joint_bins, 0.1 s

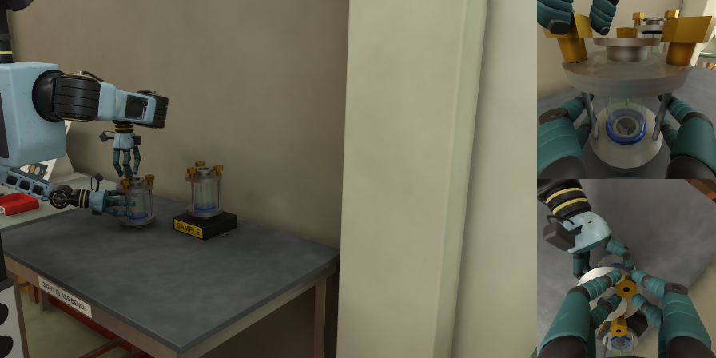R joints 76 -1 -86 63 -104 87 -134, 498 57 175, 0 0 -100, 95 30 0, 12, tips 19 -14 131, 19 15 131, -19 16 131, -19 -15 131. L joints 18 39 -67 89 -142 -16 -92, 469 23 74, 62 -77 -17, -78 -63 0, 84, tips 19 50 132, 19 -51 132, -19 -51 132, -19 50 132. Torso joints 841. Base. Camera -738 -1191 617, 84 48 -27, 50 -87 0

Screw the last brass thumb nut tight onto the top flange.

127 128 128 129 127 128 140 8 128 129 128 128 127 128 128 127 128 128 129 128 128 128 128 128 128 128 128 158 128 128 128 128 128 128 128 128 128 128 128 128 128 128 128 128
